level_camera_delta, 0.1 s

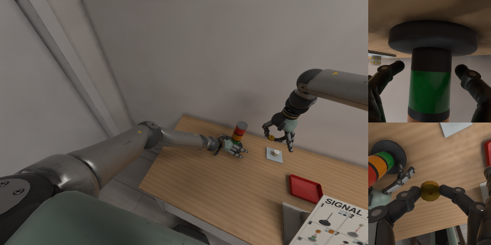R 422 538 400, 0 100 1, 75 0 -66, 23, tips 0 -21 144, 23 79 145, 0 20 146, -23 89 140. L 310 732 494, 73 55 40, -47 -1 88, 72, tips 0 46 145, 23 -90 139, 0 -44 147, -23 -88 139. Base. Camera 777, 0 74 68, 100 0 0

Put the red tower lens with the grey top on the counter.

R514550487499537500485t500518493i500500500m500473488r500500500 L482493492499501500503t500501500i500488491m500497500r500487491 B500500500
